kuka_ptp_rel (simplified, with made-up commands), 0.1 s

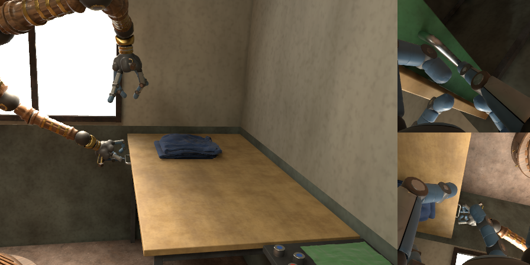R joints 77 107 -96 126 95 -69 -62, 562 -388 1199, 14 1 -99, -34 94 -4, 35, tips 0 -27 179, 144 0 160, 0 27 179, -145 0 159. L joints 24 32 -82 57 -28 -26 77, 842 24 724, 82 -19 -54, -53 12 -84, 14, tips 0 -1 179, 34 0 133, 0 -34 132, -34 0 132. Torso joints 475. Base. Camera -448 -1671 1484, 73 63 -26, 67 -74 7

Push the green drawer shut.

R: GRIP(34.9)
L: PTP_REL {A1 -0.61, A2 0.18, A3 0.36, A4 -0.54, A5 -0.07, A6 0.14, A7 0.29}
L: GRIP(11.0)
